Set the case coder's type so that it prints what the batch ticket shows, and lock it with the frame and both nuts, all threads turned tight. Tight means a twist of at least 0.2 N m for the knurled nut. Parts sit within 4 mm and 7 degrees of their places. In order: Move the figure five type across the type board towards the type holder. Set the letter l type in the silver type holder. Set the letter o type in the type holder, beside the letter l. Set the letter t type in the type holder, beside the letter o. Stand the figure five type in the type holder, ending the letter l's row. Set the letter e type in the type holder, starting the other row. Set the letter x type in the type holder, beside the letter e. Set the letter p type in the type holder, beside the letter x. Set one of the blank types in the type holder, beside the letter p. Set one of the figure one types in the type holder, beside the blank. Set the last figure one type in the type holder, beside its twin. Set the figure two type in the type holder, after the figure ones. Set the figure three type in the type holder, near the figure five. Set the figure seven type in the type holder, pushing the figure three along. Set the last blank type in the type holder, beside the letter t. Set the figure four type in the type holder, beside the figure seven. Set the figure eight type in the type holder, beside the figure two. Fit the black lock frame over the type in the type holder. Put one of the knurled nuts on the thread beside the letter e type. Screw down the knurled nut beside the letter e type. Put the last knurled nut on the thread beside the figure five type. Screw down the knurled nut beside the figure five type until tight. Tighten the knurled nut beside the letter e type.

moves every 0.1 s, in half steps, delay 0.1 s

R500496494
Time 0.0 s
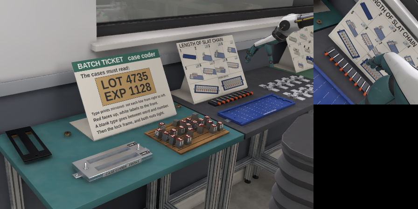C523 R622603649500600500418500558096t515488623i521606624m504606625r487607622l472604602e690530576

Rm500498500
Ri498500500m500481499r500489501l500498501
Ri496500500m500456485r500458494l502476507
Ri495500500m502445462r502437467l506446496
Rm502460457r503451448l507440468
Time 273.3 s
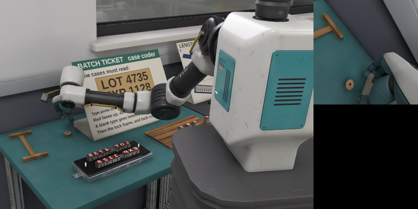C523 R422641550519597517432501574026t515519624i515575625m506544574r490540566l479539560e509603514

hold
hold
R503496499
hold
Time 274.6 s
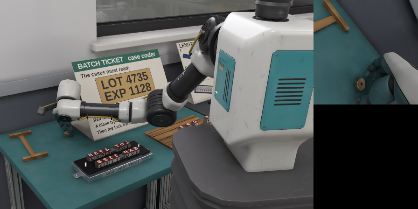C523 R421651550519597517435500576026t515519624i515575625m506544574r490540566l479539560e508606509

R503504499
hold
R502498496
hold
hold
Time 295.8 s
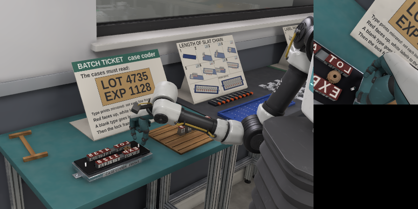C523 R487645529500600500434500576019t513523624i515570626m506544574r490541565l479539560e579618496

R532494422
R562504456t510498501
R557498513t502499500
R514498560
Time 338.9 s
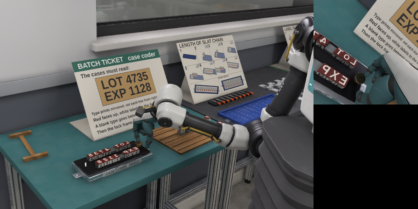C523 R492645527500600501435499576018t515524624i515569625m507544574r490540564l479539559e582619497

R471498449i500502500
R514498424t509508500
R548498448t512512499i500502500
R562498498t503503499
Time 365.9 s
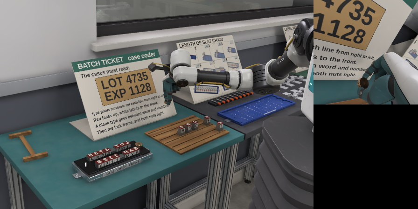C523 R513631584500600500479500598010t515531624i516566625m507545563r490543556l478542551e598597550

R439498397500486500500
R438498398500486500500
R438500398500484500500
R437500396500484500500
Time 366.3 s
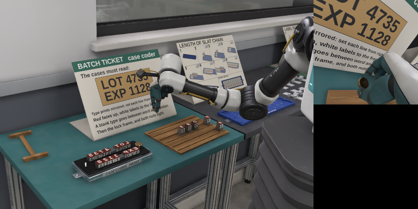C523 R501631564500600500469500595010t515531624i516566625m507545563r490543556l478542551e584610529

R438500398500484500500
R436500398499486502500
R436500400499486502500
R438500398500486500500
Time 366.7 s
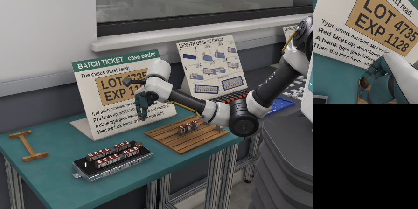C523 R488632545500600500460500592010t515531624i516566625m507545563r490543556l478542551e572613508

R437500400500484500500
R438502398500484500500
R436502398499484502500
R438500398501486503500
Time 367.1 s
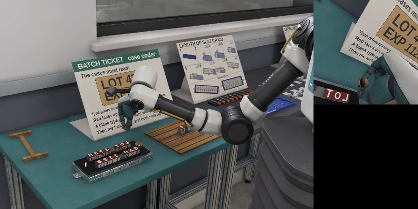C523 R475633525501600500450501587010t515531624i516566625m507545563r490543556l478542551e563610492

R436500400501484503500
R437500400499484502500
R439500401499486502500
R440502404500486500500
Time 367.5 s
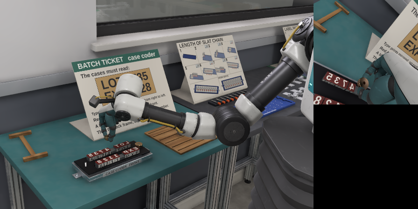C523 R463634506500600500442500581010t515531624i516566625m507545563r490543556l478542551e555603479

R446506412500486500500
R454512424499488502500
R466520442499492502500
R479528461499494502500t502512497i501487496
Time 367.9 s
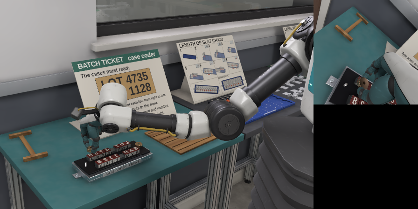C523 R453637491501600500435500576010t515531624i516566625m507545563r490543556l478542551e549595472

R489524480
R498514490
hold
hold
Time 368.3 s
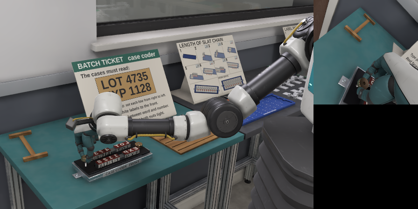C523 R451641489500600500434500575010t516530624i515566625m507545563r490543556l478542551e548594471

hold
hold
R503496499
R504496500
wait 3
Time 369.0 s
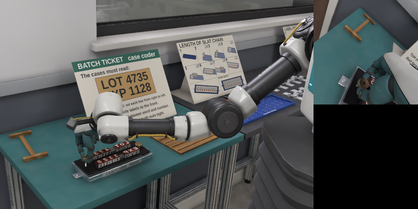C523 R451641489500600500434500575010t516530624i515566625m507545563r490543556l478542551e548594471

R501498498
R499502497
R499504497
hold
hold
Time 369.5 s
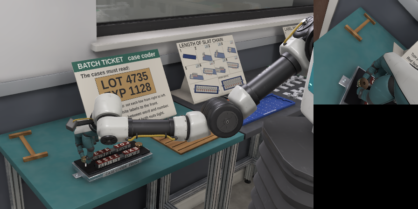C523 R451642489500600500434500576010t516530624i515566625m507545563r490543556l478542551e548594472

R503498497
R503498497
hold
R501496498
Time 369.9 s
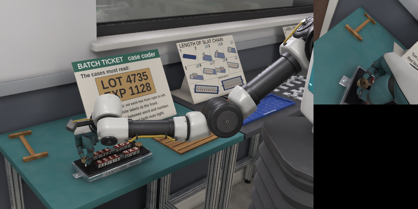C523 R451642488500600500434500575010t516530624i515566625m507545563r490543556l478542551e548594472

hold
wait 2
R503496499503502499500
R503498499t500512497
R502502496
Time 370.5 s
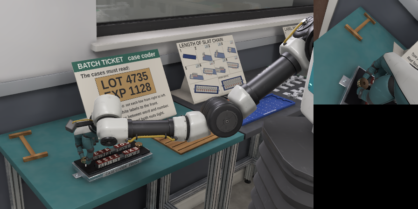C523 R451642489501600501435500576010t516530624i515566625m507545563r490543556l478542551e548593472

R502504496
R503506499
R503506499
R503508499
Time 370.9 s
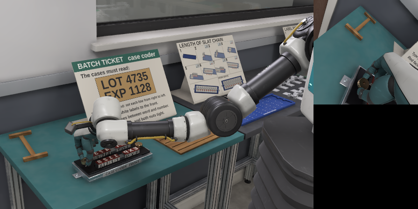C523 R451644489501600501435500576010t515530624i515565625m507545563r490543556l478542551e547593472

hold
hold
R503496497
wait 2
Rt501506498i501494498
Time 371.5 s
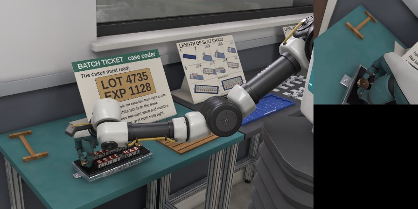C523 R451645489501600501435500576011t514530624i515567625m507545563r490543556l478542551e547593472

Rt500499500i500499500
Rt500498500i500502500
Rt500496500i500503500
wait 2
R502496486499500502500t500497500m500499503r500499502l500499501
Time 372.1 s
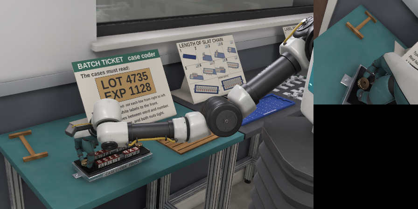C523 R451645488501600501435500576016t514526624i515570625m507545563r490543556l478542551e548593472

R502496464499498502500m500499507r500497503l501498505
R514496467m500499507r500498506
R536496498t501499500
R530498538498500499500i501492500l500500502
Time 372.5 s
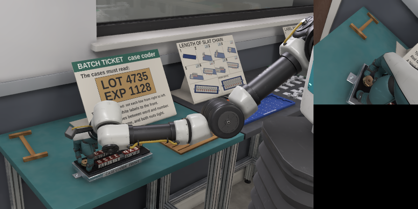C523 R452644485499600500434499575023t514524624i515579626m507544570r490541561l479539555e550596469

R496500566i500488499r500500502
R459498552i500486499r500500501l500500501
R442494510i500496499m500500502r500500502l500500501
R459496463i500501500l500500502
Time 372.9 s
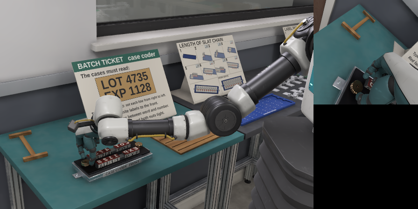C523 R449645493501600499434501575026t509514624i515566625m507543571r490541563l478539557e545591475

R501494435t507511500i500503500
R540494441t508515499
R567500480t502505500m500500501r500500501
R550496530t499500500i500501500
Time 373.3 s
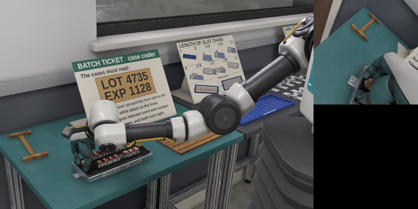C523 R451644484499600499434500575018t516526624i516574626m507544572r490541564l478539559e549595469

R507500566l501500501
R469500563501502498500t499498500i498489499
R443494522m499500501
R452496474i500499500
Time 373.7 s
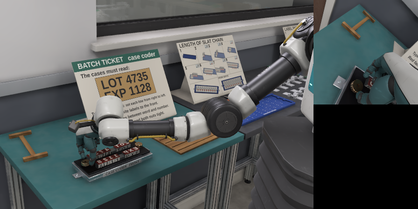C523 R449645494500600499434501575027t510515625i515570625m506543573r490541565l479539559e545592475

R491496438t506510500m500500501
R531496431t511515500
R562500470t505508499r500499501
R556496521t501501500
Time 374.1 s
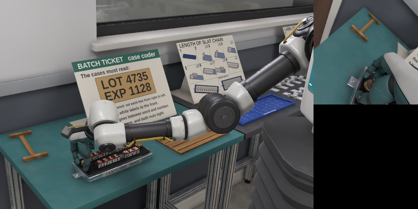C523 R451645483499600499434500575017t516526624i516572626m506543574r490540565l479539559e549594469

R515496563t499498500
R477502571i497490499
R447496528
R447496482i500499500
